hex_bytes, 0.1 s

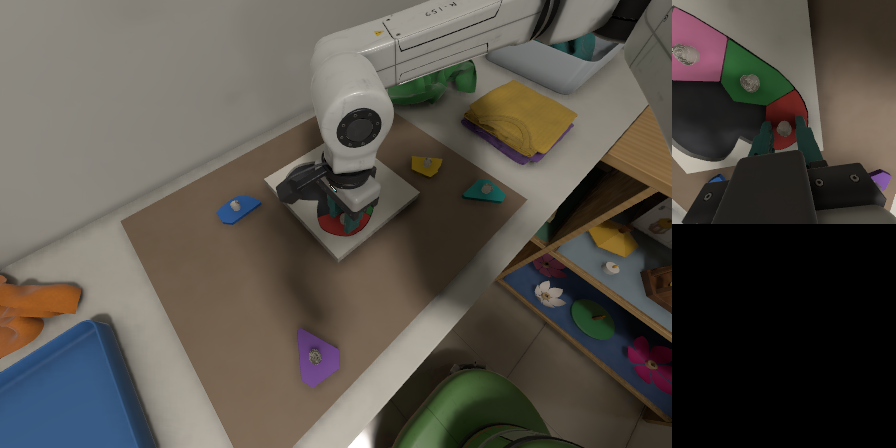R 15 390 240, 0 100 1, 62 1 -78, 32. Base. Head -40 60. Camera 434, 0 87 50, 100 0 0

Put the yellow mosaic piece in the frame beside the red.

8317FD76F7FF7FF7D5AA1800800800800800
